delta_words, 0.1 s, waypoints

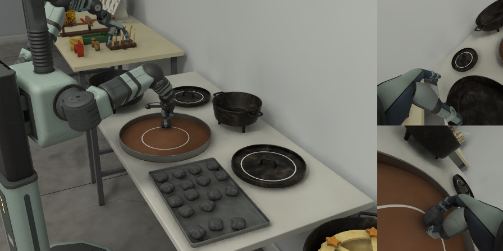R -99 908 1774, 0 100 0, 1 0 100, 39, tips 13 13 105, 20 64 105, 5 64 105, -8 36 46. L -324 607 2001, 1 100 0, -77 1 -64, 81, tips 13 11 103, 20 -89 104, 5 -89 105, -9 -34 56. Base. Camera 1675, 0 46 89, 100 0 0

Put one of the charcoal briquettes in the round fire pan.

R right 1 near 2 tipaway 0 open 3t500498500i500502500m500501500r500499501 L right 0 tipaway 0t500500500i500500500m500500500r500500500 B500500500
